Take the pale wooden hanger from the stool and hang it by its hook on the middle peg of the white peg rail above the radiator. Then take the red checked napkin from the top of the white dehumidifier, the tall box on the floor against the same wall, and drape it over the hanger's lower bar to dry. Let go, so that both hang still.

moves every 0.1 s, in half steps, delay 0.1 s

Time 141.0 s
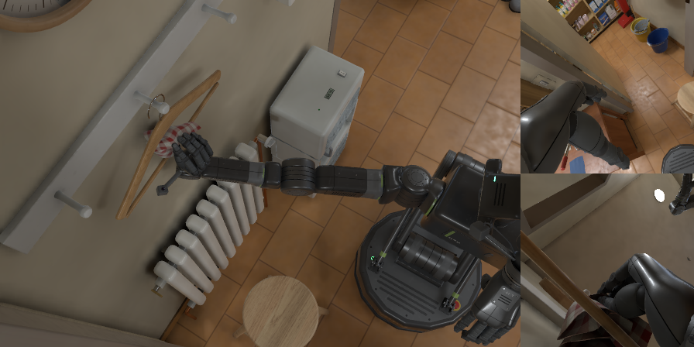C569 R442759369475406521568467435000t515538624i521549625m503546625r487547622l472549609e513832375 L595763280505600508553491585096t515512623i521394624m504394625r487393622l472396602e660769298

R509492504498528499500
R512492505498532499500
R511494503497532497500
R509496504497532497500
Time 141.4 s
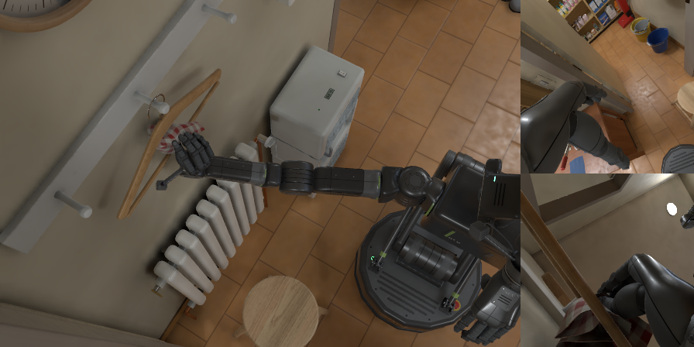C569 R443758370478406527556465425000t515538624i522549625m503546625r487547622l472549609e512842378 L595763280505600508553491585096t515512623i521394624m504394625r487393622l472396602e660769298

R507498504498530499500
R507498502498528499500
R507496502498520499500
R506496500499514498500
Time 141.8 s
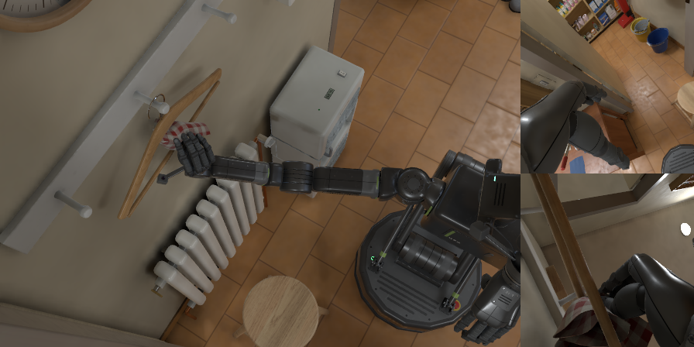C569 R444758371483407533539463416000t515538624i522549625m503546625r487547622l472549609e512849381 L595763280505600508553491585096t515512623i521394624m504394625r487393622l472396602e660769298

hold
R504498501
hold
hold
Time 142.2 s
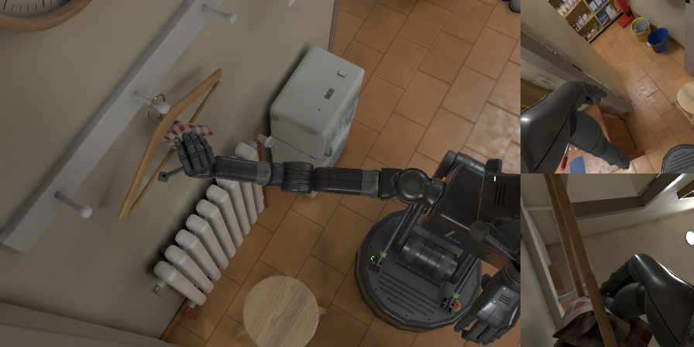C569 R444758371484407534533462414000t515538624i522549625m503546625r487547622l472549609e513850382 L595763280505600508553491585096t515512623i521394624m504394625r487393622l472396602e660769298

hold
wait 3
R504498501496500499500
R504498499493498498500
R503498497486494496500
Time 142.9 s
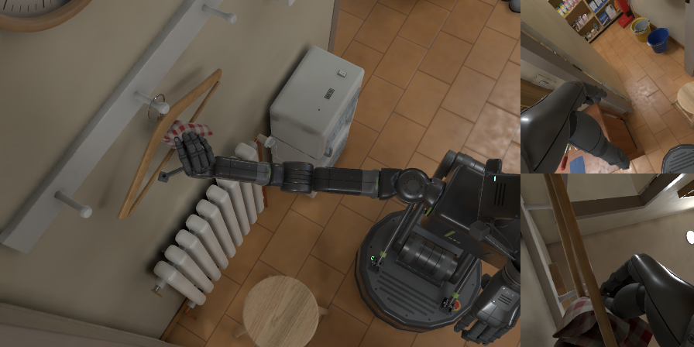C569 R444758371484408535533461414000t515538624i522549625m503546625r487547622l472549609e513851382 L595763280505600508553491585096t515512623i521394624m504394625r487393622l472396602e660769298

R503498497479492494500
R503500497474490491500
R504500499474490489500
R502500499474490489500
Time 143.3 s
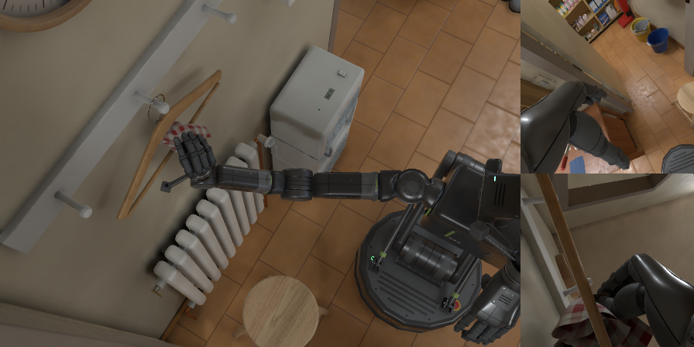C569 R444758371477414546536448422000t515538624i522549625m502546625r487547622l472549609e513854377 L595763280505600508553491585096t515512623i521394624m504394625r487393622l472396602e660769298

R502500499472490489500
R502500499471490488500
R502502499473490487500
R502502501477488484500
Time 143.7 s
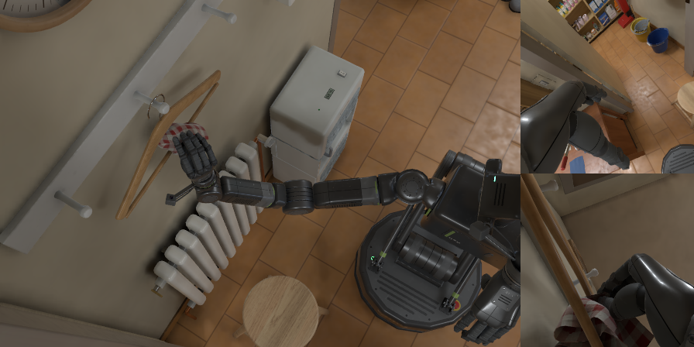C569 R443759372467426559536432436000t515538624i522549625m502546625r487547622l472549609e513858369 L595763280505600508553491585096t515512623i521394624m504394625r487393622l472396602e660769298

R502502501477486484500
R503502503477486484500
R502502501477488484500
R503500503477488484500
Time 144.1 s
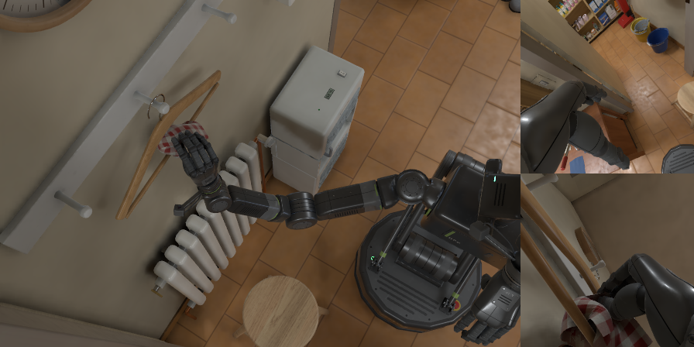C569 R442761372454440566533420450000t515538624i522550625m502547625r487547622l472549609e514862360 L595763280505600508553491585096t515512623i521394624m504394625r487393622l472396602e660770298

R502500501477488484500
R501500504477486484500
R501502504477486484500
R501500504476486482500
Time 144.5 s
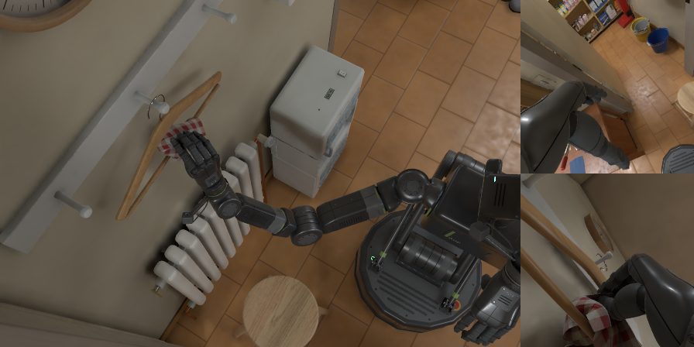C569 R441762373443457570527410466000t515538624i522550626m502547625r487547622l472549609e517862348 L595763280505600508553491585096t515512623i521394624m504394625r487393622l472396602e660770298

R501500504478486481500
R504500505480486481500
R502500506482486480500
R502500506481486478500
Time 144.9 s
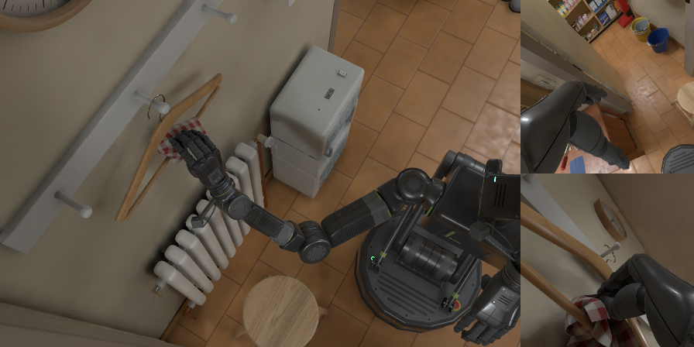C569 R440764373432474569518403482000t515539624i522550626m502547625r487547622l472549609e521857335 L595763280505600508553491585096t515512623i521394624m504394625r487393622l472396602e660770298

R502500506481484478500
R502500506482486480500
R501500504483488484500
R501500502488490487500
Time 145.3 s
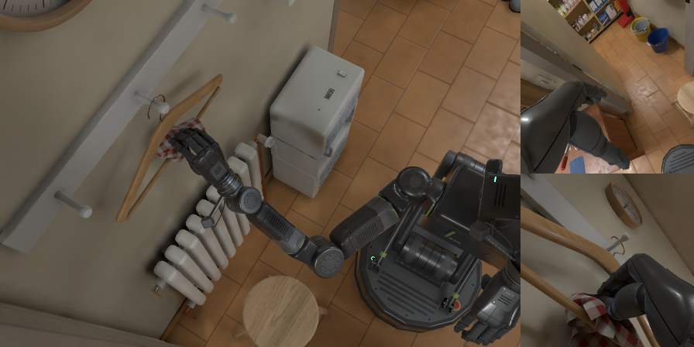C569 R439765374423492564506400495000t515539624i522550626m502547625r487547622l472549609e528846322 L595763280505600508553491585096t515512623i521394624m504394625r487393622l472396602e659770298

R502500501491492490500
hold
hold
hold
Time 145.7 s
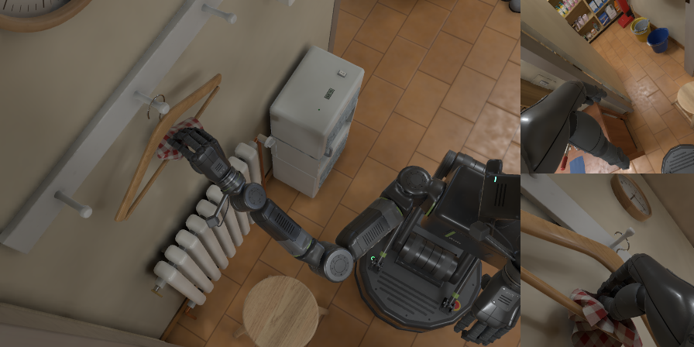C569 R439766374420500560500400500000t515539624i522550626m502547625r487547622l472549609e533837317 L595763280505600508553491585096t515512623i521394624m504394625r487393622l472396602e659770298

hold
hold
hold
R504494505
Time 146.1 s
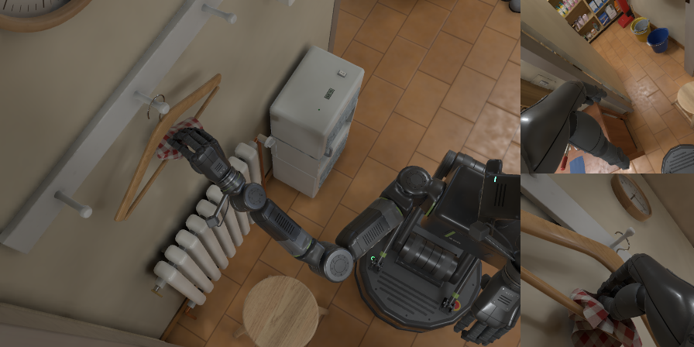C569 R439766374420500560500400500000t515539624i522550626m502547625r487547622l472549609e533837317 L595763280505600508553491585096t515512623i521394624m504394625r487393622l472396602e659770298

hold
hold
hold
hold
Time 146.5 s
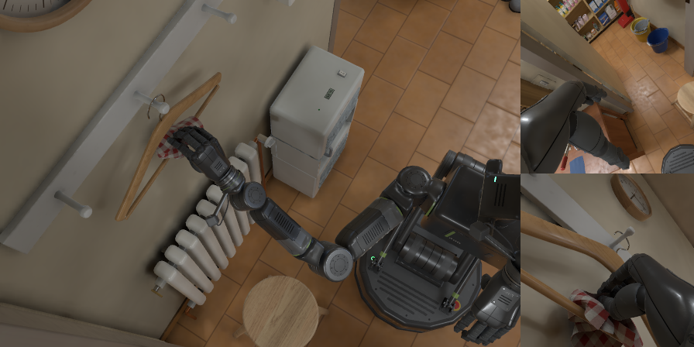C569 R439766375420500561500400500000t515539624i522550626m502547625r487547622l472549609e532837317 L595763280505600508553491585096t515512623i521394624m504394625r487393622l472396602e659770298

hold
hold
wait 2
R502498501499498498500
R501498502496498495500
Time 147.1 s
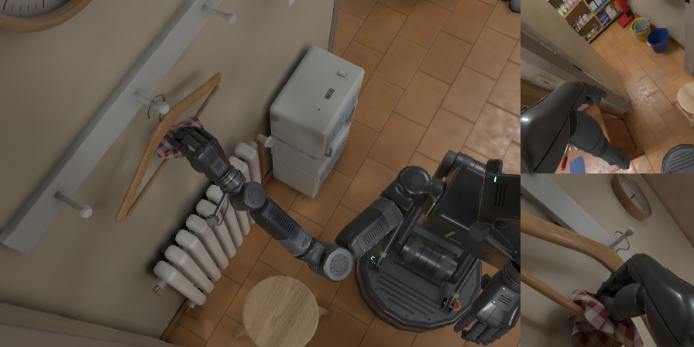C569 R439766375420500561500400500000t515539624i522550626m502547625r487547622l472549609e532837317 L595763280505600508553491585096t515512623i521394624m504394625r487393622l472396602e659770298

R499500504493494492500
R497502505490492488500
R496502507489490484500
R496502507489490484500
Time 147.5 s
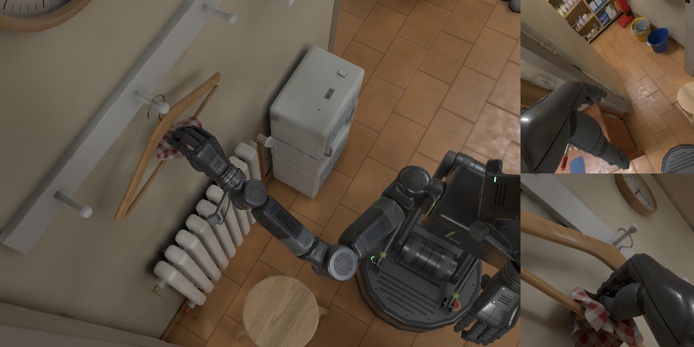C569 R438767375419506558495400504000t515539624i522550626m502547625r487547622l472549609e535831315 L595763280505600508553491585096t515512623i521394624m504394625r487393622l472396602e659770298

R497500505492492488500
R499500502495496491500
R500500500
hold
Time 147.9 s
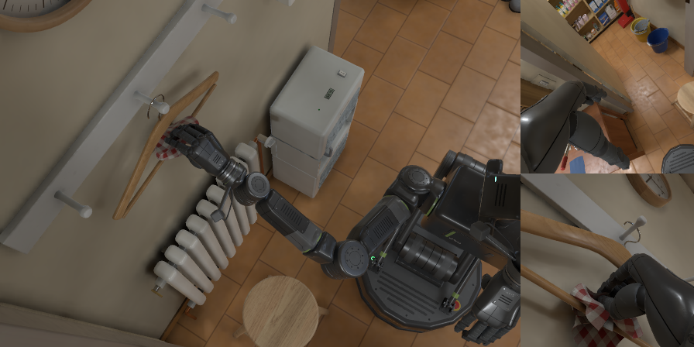C569 R437767376417515553487401508000t515539624i522550626m502547625r487547622l472549609e540820314 L595763280505600508553491585096t515512623i521394624m504394625r487393622l472396602e659770298

hold
hold
hold
hold
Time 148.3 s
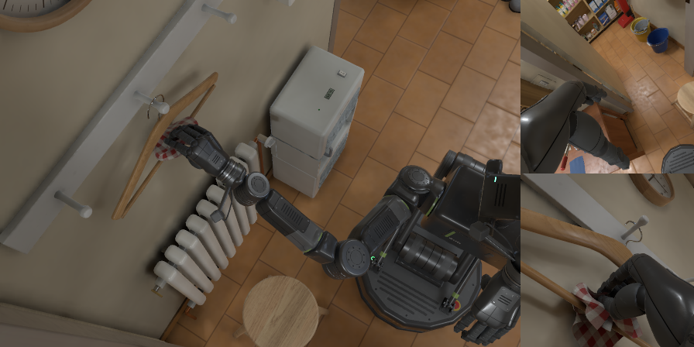C569 R436768376417517553486401509000t515539624i522550626m502547625r487547622l472549609e540819314 L595763280505600508553491585096t515512623i521394624m504394625r487393622l472396602e659770298

hold
R502498501
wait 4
Rt503523490i498485493m502494497r500502500l500501500
R504496501499500498500t502509496i499500500m501503499r499510501l497508501
R504494501t501493500i501511500m501518502r500514500l499515501
R506492500498498499500t501487501i503514500m501517500r500515500l500517500
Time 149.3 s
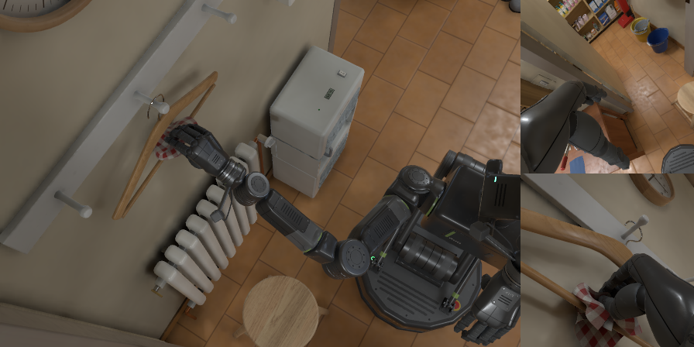C569 R436768376417517553485401509000t514539623i519552626m502548625r487548622l472550609e540819314 L595763280505600508553491585096t515512623i521394624m504394625r487393622l472396602e659770298

Rt500483502i501515499m501514500r501509499l501510499
R506494500498500499500t500486501i500509499m501507499r500508500l501507499
R504494501499500498500t500489501m501503500r500505500l501504500
R504496501499500498500t500490501
